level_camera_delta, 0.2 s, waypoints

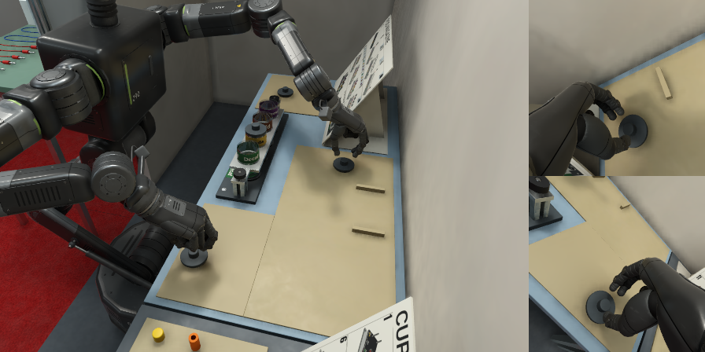R -151 605 500, 0 100 0, 100 0 1, 32, tips 15 23 124, 24 70 126, 6 71 125, -10 40 66, -21 39 60. L 218 605 813, 0 100 0, -100 0 -2, 31, tips 15 -24 125, 23 -70 126, 6 -70 125, -10 -41 66, -22 -39 60. Base. Camera 660, 0 65 76, 100 0 0

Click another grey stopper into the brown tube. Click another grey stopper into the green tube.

R500500502500500500500t500500500i500501500m500499500r500500500l499500500 L500500501500501500501t500500500i500500500m500500500r500500499l500500499 B500500500
